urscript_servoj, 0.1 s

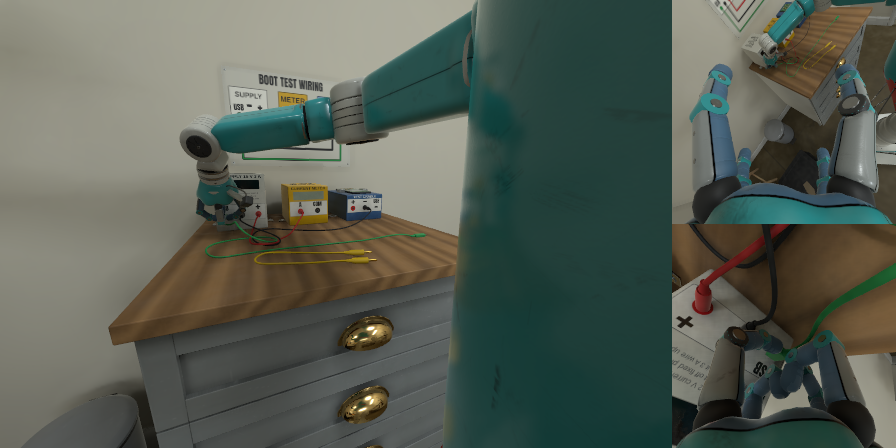R joints 81 55 -78 70 63 -72 -15, 662 -400 37, 42 -33 -84, 61 79 0, 11, tips 0 -11 111, 8 0 74, 0 13 111, -4 0 74. L joints 87 58 -15 106 -68 86 -65, 384 127 428, 26 -79 -55, -87 -45 23, 126, tips 0 73 123, 73 0 123, 0 -73 123, -73 0 123. Torso joints 406. Base. Head -58 13. Camera 126 -79 156, 52 -83 -23, -85 -53 0
servoj([1.4128, 0.9608, -1.3631, 1.2131, 1.1003, -1.2632, -0.2568]) # right
rq_move(233) # right
set_thumb([0.000, -0.011, 0.111]) # right
set_index([0.008, 0.000, 0.074]) # right
set_middle([0.000, 0.013, 0.111]) # right
set_ring([-0.004, 0.000, 0.074]) # right
servoj([1.5174, 1.0125, -0.2611, 1.8454, -1.1943, 1.4948, -1.1305]) # left
rq_move(0) # left
set_thumb([0.000, 0.073, 0.123]) # left
set_index([0.073, 0.000, 0.123]) # left
set_middle([0.000, -0.073, 0.123]) # left
set_ring([-0.073, 0.000, 0.123]) # left
set_torso([0.406])
set_base([0.000, 0.000, 0.0000])
set_head([-1.0113, 0.2302])

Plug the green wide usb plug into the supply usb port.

servoj([1.4121, 0.9610, -1.3624, 1.2128, 1.1003, -1.2648, -0.2555]) # right
rq_move(255) # right
set_thumb([0.000, 0.002, 0.100]) # right
set_index([0.064, 0.000, 0.125]) # right
set_middle([0.000, -0.008, 0.094]) # right
set_ring([-0.065, 0.000, 0.125]) # right
servoj([1.5179, 1.0118, -0.2619, 1.8447, -1.1948, 1.4948, -1.1307]) # left
set_head([-1.0098, 0.2303])
